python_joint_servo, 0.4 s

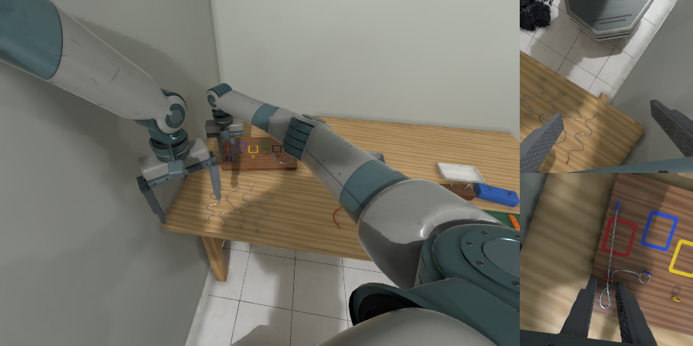R joints 70 23 -63 46 64 -90 -138, 791 -306 30, 0 0 -100, -41 -91 0, 28. L joints 133 -14 -141 100 149 -38 62, 515 -85 181, 0 0 -100, 0 100 0, 128. Torso joints 732. Camera 126 -45 640, 61 -37 -70, -52 -85 0
right.servo_j([1.230, 0.405, -1.105, 0.797, 1.122, -1.571, -2.403])
right.gripper.move(0.028)
left.servo_j([2.323, -0.251, -2.468, 1.747, 2.592, -0.672, 1.090])
left.gripper.move(0.128)
torso.move(0.732)

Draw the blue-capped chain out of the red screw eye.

right.servo_j([1.229, 0.405, -1.104, 0.798, 1.121, -1.571, -2.394])
right.gripper.move(0.000)
left.servo_j([2.322, -0.251, -2.468, 1.746, 2.592, -0.672, 1.090])
